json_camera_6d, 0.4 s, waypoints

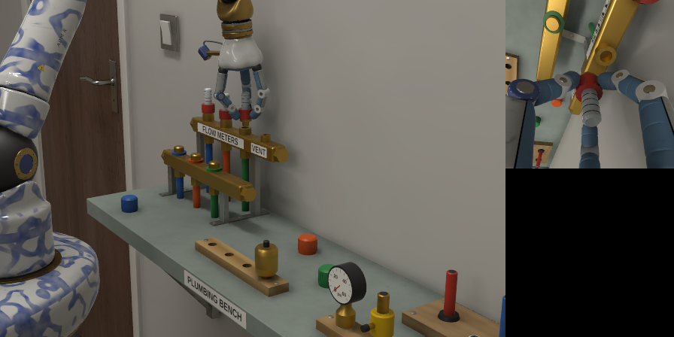R -14 -114 1547, 10 94 32, 91 -21 35, 22, tips 0 -20 146, 15 9 146, -17 10 147. Base. Camera 541, 0 -96 -28
{"arm": {"position": [-0.014, -0.114, 1.547], "rotation": [-0.399, -0.257, 0.880, 0.912, -0.212, 0.352], "gripper": 0.022, "thumb": [0.000, -0.020, 0.146], "index": [0.015, 0.009, 0.146], "middle": [-0.017, 0.010, 0.147]}, "base": [0.000, 0.000, 0.000]}

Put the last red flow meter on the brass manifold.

{"arm": {"position": [-0.014, -0.124, 1.580], "rotation": [-0.541, -0.245, 0.805, 0.836, -0.258, 0.484], "gripper": 0.008, "thumb": [0.000, -0.007, 0.140], "index": [0.001, 0.002, 0.139], "middle": [-0.001, -0.001, 0.137]}, "base": [0.000, 0.000, 0.000]}
